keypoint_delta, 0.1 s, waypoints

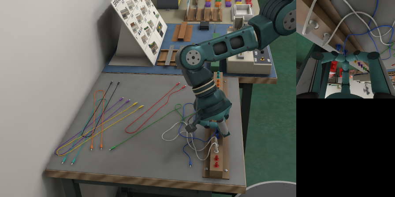R 169 639 825, 29 91 29, -29 -20 93, 3, tips 0 -9 135, 9 5 135, -8 5 136. Base. Camera 677, -3 54 84, 100 6 0

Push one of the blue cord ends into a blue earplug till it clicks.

R501510499498499506501500498t500504498i494496496m506497496 B500500500
